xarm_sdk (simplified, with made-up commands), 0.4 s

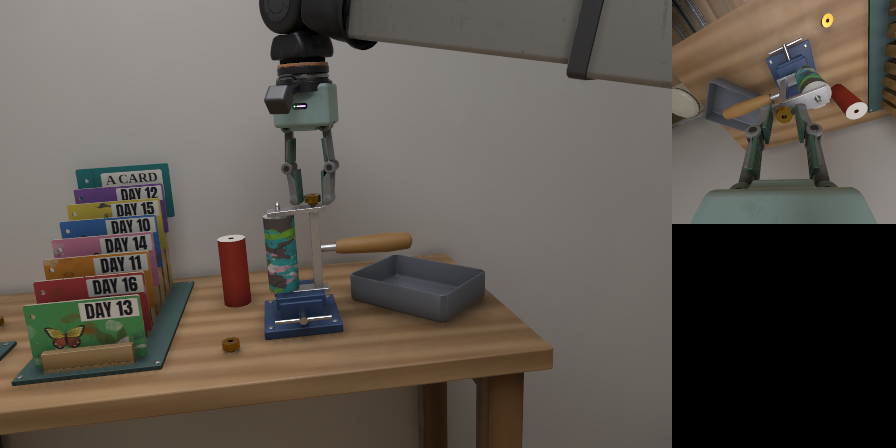R 705 594 175, 0 0 -100, 34 94 0, 30. Camera 10 642 299, 97 -11 -24, -12 -99 -6
arm.set_servo_cartesian([704.9, 594.1, 174.9, -179.8, 0.1, 160.1])
arm.set_gripper_position(263)

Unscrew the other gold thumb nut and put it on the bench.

arm.set_servo_cartesian([704.9, 594.0, 175.1, -179.8, 0.1, 159.8])
arm.set_gripper_position(0)
